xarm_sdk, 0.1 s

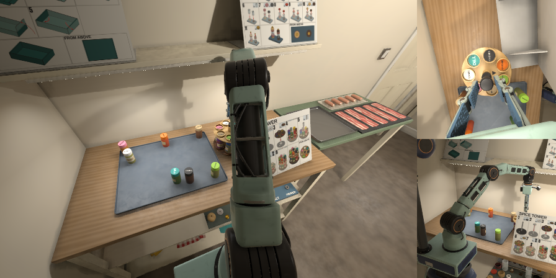R 613 -254 1097, 0 0 -100, -99 -15 0, 43. Base. Head -20 43. Camera -2 106 1576, 69 -25 -68, -35 -94 0
arm.set_servo_cartesian([613.5, -254.5, 1096.6, -179.8, -0.2, -81.1])
arm.set_gripper_position(267)
base.move(0.0, 0.0, 0.0)
head.move(-20.3, 42.7)

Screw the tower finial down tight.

arm.set_servo_cartesian([613.3, -255.1, 1096.6, -179.8, -0.2, -52.7])
base.move(-0.1, 0.1, 0.0)
head.move(-20.2, 42.7)
